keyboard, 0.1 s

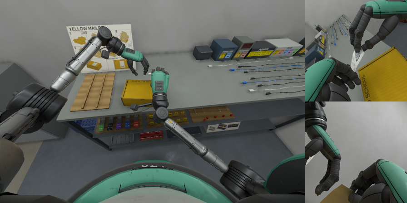R 13 325 408, -1 40 91, 1 -91 40, 0, tips 16 42 123, 21 53 124, 4 52 125, -12 50 121, -27 50 110. L -67 355 459, 18 98 0, -98 18 -2, 32, tips 15 -23 124, 21 -70 125, 4 -70 125, -12 -71 121, -27 -73 109. Base. Head 0 50. Camera 1359, 0 80 59, 100 0 0

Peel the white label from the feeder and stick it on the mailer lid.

B -3 14 -0.7
